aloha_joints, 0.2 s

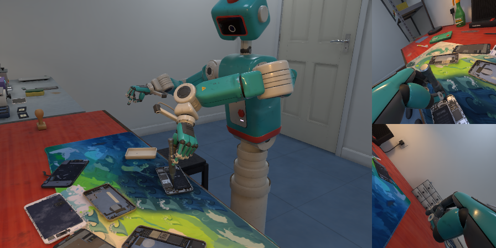R joints 13 63 -3 132 15 -47 53, 409 -220 864, 67 3 -74, 74 4 67, 0, tips 14 29 53, 12 32 82, 4 29 49, -6 27 43, -15 25 40. L joints 116 41 -116 92 55 -85 147, 476 223 832, 47 -4 -88, -14 -99 -3, 4, tips 10 -22 82, 11 -42 83, 4 -29 42, -6 -27 38, -14 -27 34. Torso joints 208. Camera 745 728 1108, -49 -81 -31, -85 52 -1
[2.016, 0.720, -2.021, 1.612, 0.959, -1.481, 2.563, 0.06, 0.010, -0.022, 0.082, 0.011, -0.042, 0.083, 0.004, -0.029, 0.042, -0.006, -0.027, 0.038, -0.014, -0.027, 0.034, 0.231, 1.108, -0.060, 2.305, 0.256, -0.820, 0.923, 0.00, 0.014, 0.029, 0.053, 0.012, 0.032, 0.082, 0.004, 0.029, 0.049, -0.006, 0.027, 0.043, -0.015, 0.025, 0.040, 0.208]

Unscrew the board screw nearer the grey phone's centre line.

[1.992, 0.639, -2.014, 1.520, 1.015, -1.575, 2.666, 0.00, 0.010, -0.032, 0.079, 0.011, -0.031, 0.079, 0.004, -0.029, 0.043, -0.006, -0.027, 0.038, -0.013, -0.027, 0.034, 0.228, 1.105, -0.060, 2.304, 0.252, -0.817, 0.923, 0.00, 0.014, 0.029, 0.053, 0.012, 0.031, 0.082, 0.004, 0.029, 0.049, -0.006, 0.027, 0.043, -0.014, 0.026, 0.040, 0.209]
